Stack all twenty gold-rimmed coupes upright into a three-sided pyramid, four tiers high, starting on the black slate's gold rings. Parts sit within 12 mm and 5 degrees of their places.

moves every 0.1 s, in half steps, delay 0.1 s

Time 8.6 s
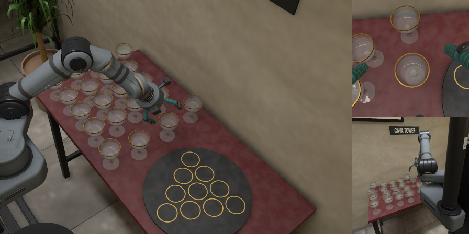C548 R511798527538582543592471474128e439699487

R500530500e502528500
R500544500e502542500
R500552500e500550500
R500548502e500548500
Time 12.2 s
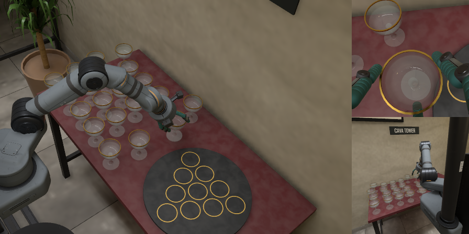C548 R527813521540582541591471470090e452718484

R569496413500518500500
R569496413500518498500
R569496413500518498500
R569498415500518498500e535520461
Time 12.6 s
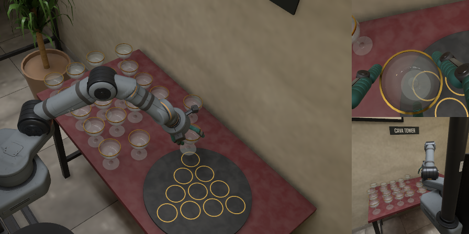C548 R542812502545582536586471458090e460719474

R569498415500518498500
R569498413500518498500
R569494413500518498500
R569496413500518500500
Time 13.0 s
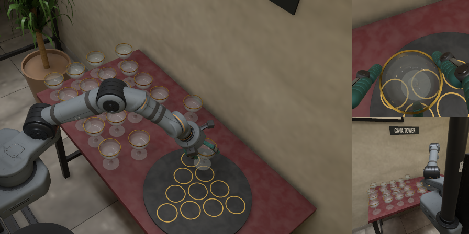C548 R555812486548582530581471448090e467723467

R569496413502518498500
R569498415502518498500
R569496413500518498500
R569498415500518498500
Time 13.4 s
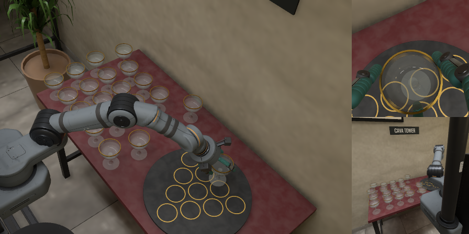C548 R571812465552582523572472437090e479729454

R569500415500516498500
R561504424500512498500
R552510436
R535518459
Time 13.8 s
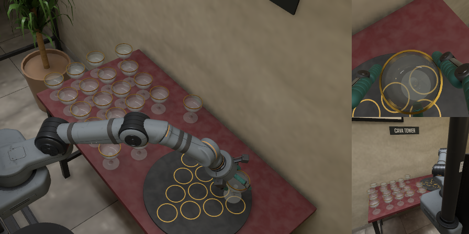C548 R583813449553583518567472431090e486736445

R519522479
R508514496
hold
hold
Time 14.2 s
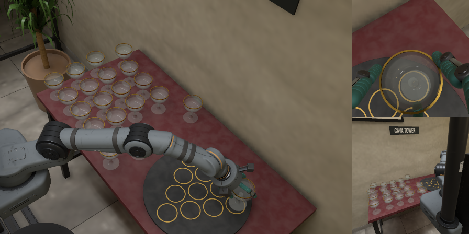C548 R587816445554582518566471431090e490743440

hold
R500514504
R500528508500500498500
R502532508
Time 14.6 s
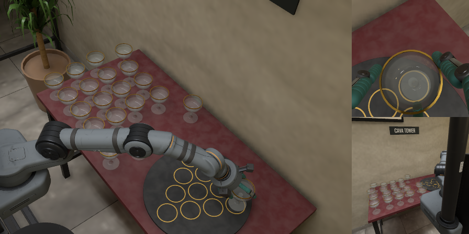C548 R587819446555582518566471431090e490744441

R500526504
R500516500
R500512500
R500506500
